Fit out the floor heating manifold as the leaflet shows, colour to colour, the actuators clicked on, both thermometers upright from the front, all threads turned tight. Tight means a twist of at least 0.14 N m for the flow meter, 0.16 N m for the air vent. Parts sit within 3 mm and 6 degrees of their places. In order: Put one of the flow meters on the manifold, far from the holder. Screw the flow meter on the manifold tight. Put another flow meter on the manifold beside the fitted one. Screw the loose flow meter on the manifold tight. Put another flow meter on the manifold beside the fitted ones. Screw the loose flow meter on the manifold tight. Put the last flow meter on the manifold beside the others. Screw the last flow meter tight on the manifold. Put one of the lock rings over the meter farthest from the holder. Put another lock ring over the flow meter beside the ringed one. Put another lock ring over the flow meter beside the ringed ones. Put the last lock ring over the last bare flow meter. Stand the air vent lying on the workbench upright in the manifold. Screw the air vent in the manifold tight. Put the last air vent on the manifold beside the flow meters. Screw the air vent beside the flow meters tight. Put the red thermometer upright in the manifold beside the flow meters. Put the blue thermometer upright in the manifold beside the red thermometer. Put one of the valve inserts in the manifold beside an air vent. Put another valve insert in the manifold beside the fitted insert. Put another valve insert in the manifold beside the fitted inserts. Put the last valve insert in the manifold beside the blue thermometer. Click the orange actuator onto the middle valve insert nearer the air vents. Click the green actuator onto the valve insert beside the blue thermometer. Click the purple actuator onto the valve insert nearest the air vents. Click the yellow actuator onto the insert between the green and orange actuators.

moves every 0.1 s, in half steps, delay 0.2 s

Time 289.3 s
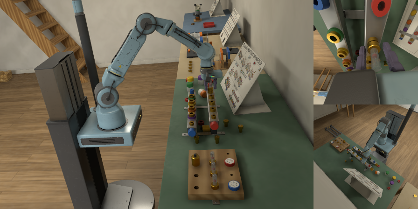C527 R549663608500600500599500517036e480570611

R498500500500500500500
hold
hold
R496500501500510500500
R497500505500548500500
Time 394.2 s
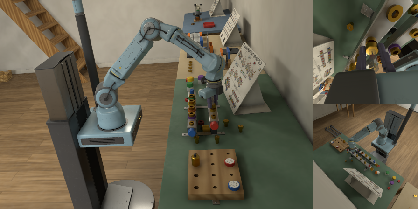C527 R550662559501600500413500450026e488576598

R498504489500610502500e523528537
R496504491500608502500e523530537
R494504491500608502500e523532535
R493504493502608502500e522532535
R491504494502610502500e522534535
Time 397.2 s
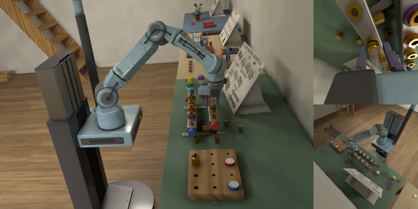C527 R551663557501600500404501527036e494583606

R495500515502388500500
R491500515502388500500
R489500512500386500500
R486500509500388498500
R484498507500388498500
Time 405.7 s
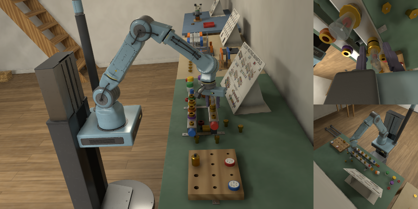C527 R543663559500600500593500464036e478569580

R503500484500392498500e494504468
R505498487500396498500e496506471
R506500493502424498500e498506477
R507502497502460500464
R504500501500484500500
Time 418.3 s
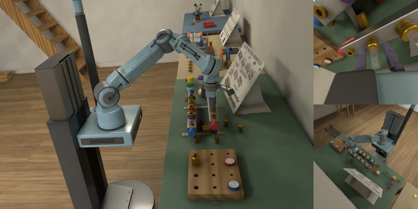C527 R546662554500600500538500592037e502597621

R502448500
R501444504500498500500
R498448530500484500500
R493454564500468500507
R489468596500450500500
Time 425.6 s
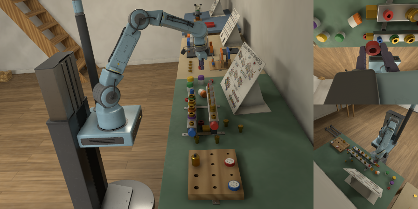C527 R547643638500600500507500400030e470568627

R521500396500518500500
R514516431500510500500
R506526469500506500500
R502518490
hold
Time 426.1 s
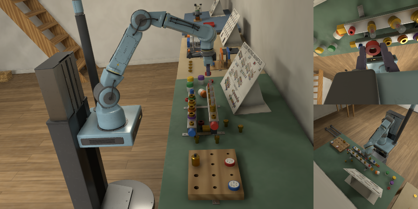C527 R552643613500600500490500400030e474568618

hold
hold
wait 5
R506506499
R511512498
R511516498
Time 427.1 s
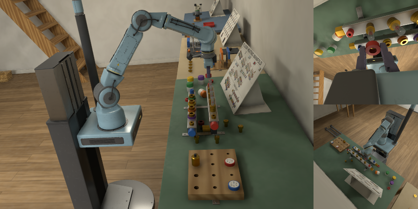C527 R552645612500600500489500401030e475568617

R506514499
R502518500
R500522500
R500516500
hold
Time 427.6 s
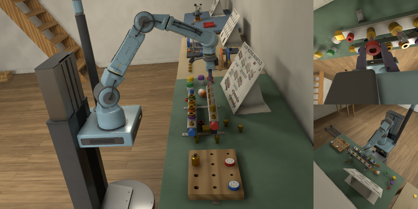C527 R554649612500600500489500401030e478570618

hold
hold
R500520500
R500538500
R500544500
R500538500
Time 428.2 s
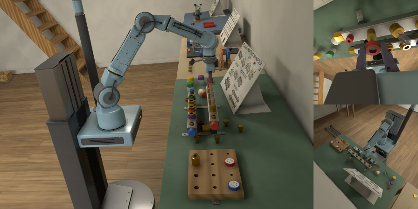C527 R554652612500600500489500401030e479571618

R500522500
R500508500
hold
hold
R500502500500500500510
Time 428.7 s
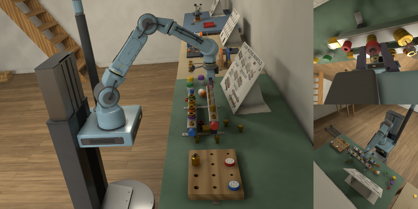C527 R554660612500600500489500401030e481573619

hold
hold
hold
R500500502
R501500506
R501490506
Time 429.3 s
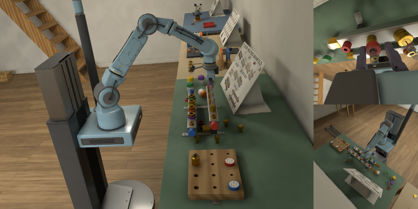C527 R554660612500600500489500401040e481573619

R500474502
R501456506500496500500
R501442515500492500500
R503442544502484498503
R508450583505476497500e487496524
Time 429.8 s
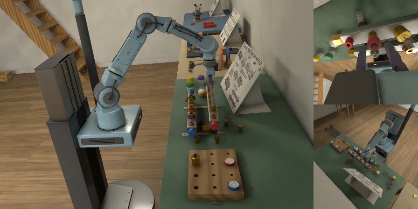C527 R554655613500600500490500400041e480572619

R510472612505470497500e496508538
R510500622505466495500
R511518627506460493500
R511528627506458493500
R510536622506458493500
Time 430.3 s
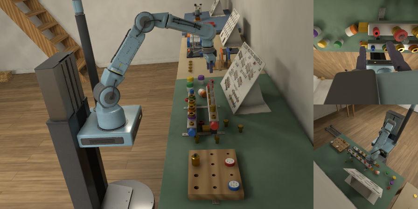C527 R556645637503600504514503401044e477572625

R510542620506456491500
R510548620506456489500
R511552617504460489500
R511556617504462491500
R514560615504464491500
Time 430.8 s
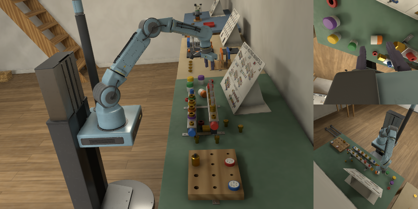C527 R559655671508599510553505416044e483582637

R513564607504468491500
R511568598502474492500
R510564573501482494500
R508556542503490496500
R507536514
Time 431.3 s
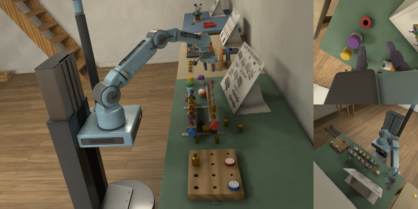C527 R562671701511598515578501437044e490602651

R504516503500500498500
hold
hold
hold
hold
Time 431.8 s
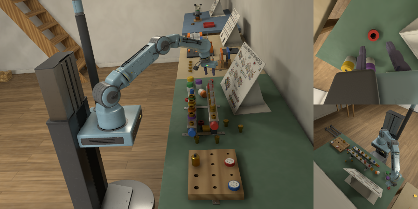C527 R564679707512598516581500441044e492610654

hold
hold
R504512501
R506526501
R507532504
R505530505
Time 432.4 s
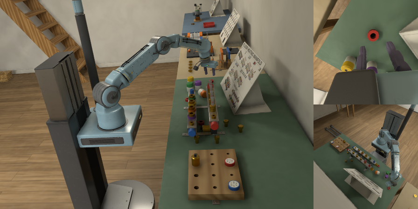C527 R564680707513598517580500441044e493610654

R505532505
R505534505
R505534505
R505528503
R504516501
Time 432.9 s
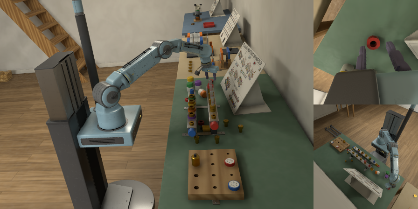C527 R566689708512598516580500441044e495617655

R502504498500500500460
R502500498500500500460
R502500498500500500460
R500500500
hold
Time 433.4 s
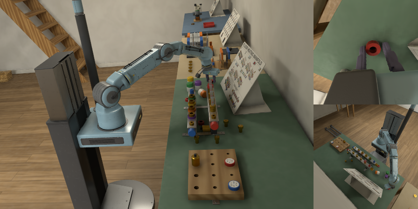C527 R567693708512598516580500441031e496620656

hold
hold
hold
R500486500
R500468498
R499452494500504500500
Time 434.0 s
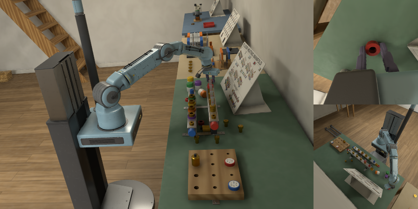C527 R566693708512598516580500441030e496620656

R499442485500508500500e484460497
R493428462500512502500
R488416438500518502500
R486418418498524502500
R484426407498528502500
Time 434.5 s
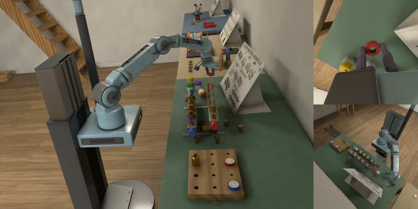C527 R566677702513598516576500435030e493610654

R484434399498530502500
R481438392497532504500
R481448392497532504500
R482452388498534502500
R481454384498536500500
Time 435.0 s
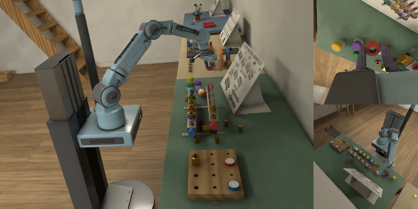C527 R561658675515598511555501416030e483585641

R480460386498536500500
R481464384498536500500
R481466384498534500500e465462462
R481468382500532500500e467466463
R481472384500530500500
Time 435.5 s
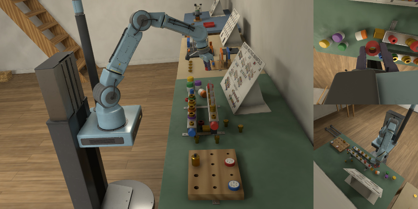C527 R555647644519598504524500403030e472570628

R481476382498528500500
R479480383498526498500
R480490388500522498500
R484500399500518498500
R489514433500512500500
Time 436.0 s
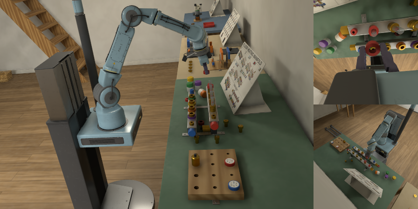C527 R549640611520598499497500400030e464561617

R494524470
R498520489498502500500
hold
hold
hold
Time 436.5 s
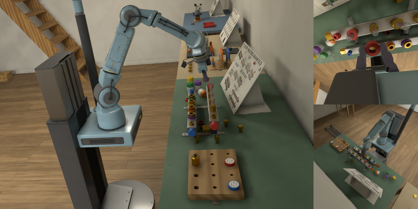C527 R547644599521598498489500401030e463560611

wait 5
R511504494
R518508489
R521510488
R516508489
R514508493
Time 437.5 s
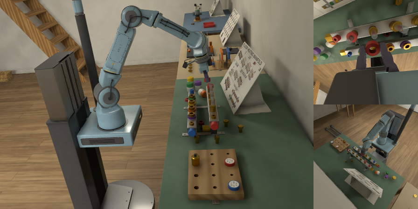C527 R549645597521598497489500401030e466561611

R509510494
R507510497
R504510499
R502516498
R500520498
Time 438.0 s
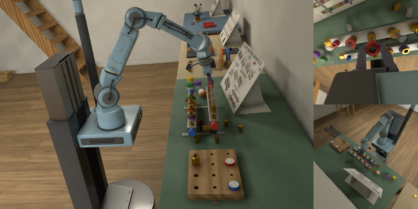C527 R552647595521598498489500401030e469563611

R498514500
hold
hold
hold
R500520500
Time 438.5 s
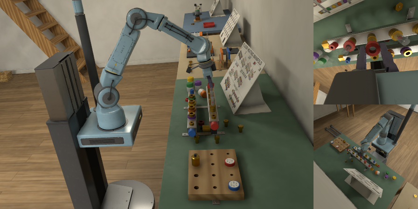C527 R552650595521598497489500401030e471564611

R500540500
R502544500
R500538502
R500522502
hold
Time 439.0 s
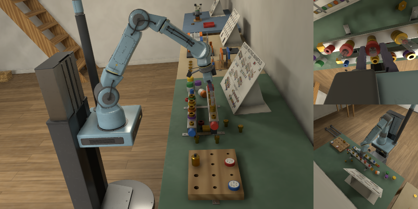C527 R552657595521598497489500401029e474566611

hold
R500504502502500500510
hold
hold
hold
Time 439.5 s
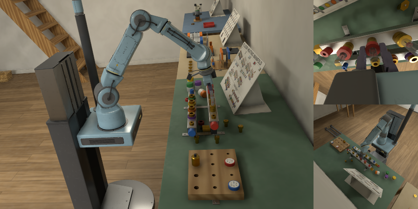C527 R552660595521598498489500401032e475567611

hold
R501498504
R501488506
R501472504
R487466504498492502500
